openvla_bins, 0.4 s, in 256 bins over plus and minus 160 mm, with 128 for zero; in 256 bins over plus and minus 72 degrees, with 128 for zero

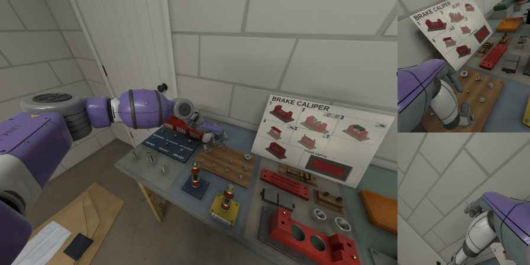R 345 -92 203, -75 -34 57, 63 -64 45, 96, tips 15 -12 123, 21 106 124, 4 106 125, -13 107 122. L 69 71 538, 14 90 40, -90 28 -32, 12, tips 17 -27 106, 17 -66 108, 7 -44 74, -10 -40 66. Base. Camera 523, 0 -78 -63

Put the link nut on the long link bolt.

128 128 128 128 128 128 255 128 128 128 128 128 128 128 128 128 128 128 128 181 143 151 140 144 147 26 128 127 127 128 129 128 128 128 127 128 128 127 128 128 128
